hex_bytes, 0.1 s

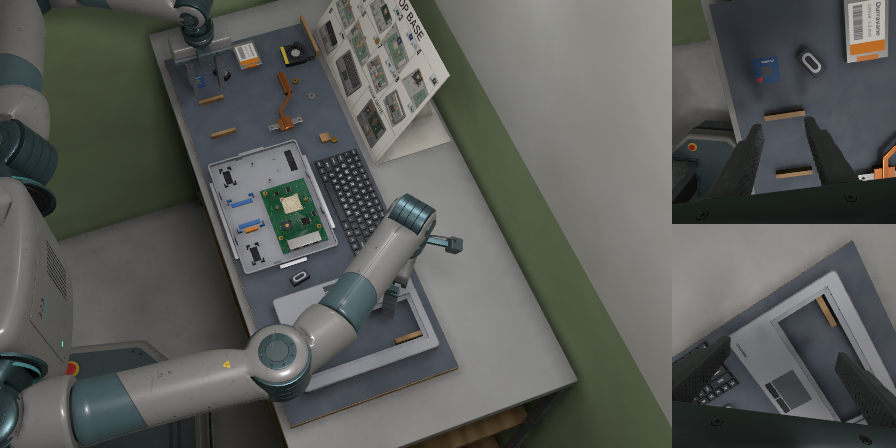R 143 1539 703, 0 100 0, -35 0 -94, 128. L -276 1586 1218, 0 100 -1, 94 1 34, 50. Base. Camera 2510, 1 88 48, 100 -1 0

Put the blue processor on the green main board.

8008008008008008000008C37D68428008008009B2800800800
